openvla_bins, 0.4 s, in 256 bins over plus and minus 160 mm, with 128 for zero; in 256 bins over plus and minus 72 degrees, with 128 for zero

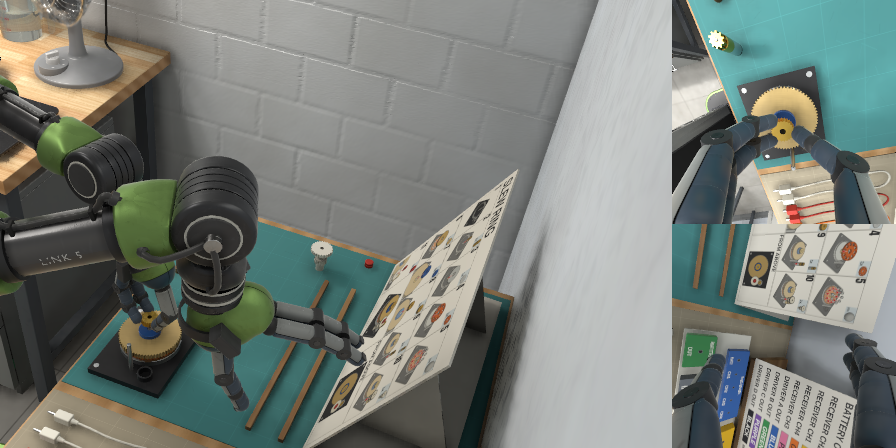R -45 161 787, 53 63 57, 84 -45 -29, 126, tips 0 -75 146, 12 74 147, -12 74 147. L -267 131 1048, -12 75 65, 77 48 -41, 14, tips 0 17 146, 12 -15 146, -12 -13 146. Camera 854, 11 -77 -62

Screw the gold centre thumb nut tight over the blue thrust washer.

128 128 128 128 128 128 255 128 128 128 128 128 128 128 128 128 128 130 130 128 128 128 0 128 128 128 128 128 128 128 128 128
